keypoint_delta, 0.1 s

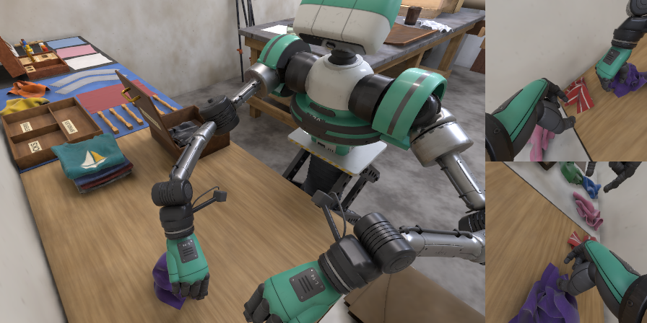R -107 595 299, -15 99 -1, 47 6 -88, 21, tips 15 21 124, 15 72 125, 6 43 74, -10 40 66, -21 39 60. L 38 476 194, -29 96 2, 88 25 41, 21, tips 15 -23 124, 15 -73 126, 6 -44 74, -10 -40 66, -22 -39 60. Base. Camera 641, 0 63 78, 100 0 0

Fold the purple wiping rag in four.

R500513501498501503502501496t500500500i499500500m500500499r500500499l500500499 L500500500503501502496499498t500500500i500500500m500500499r500500500l500500499 B500500500
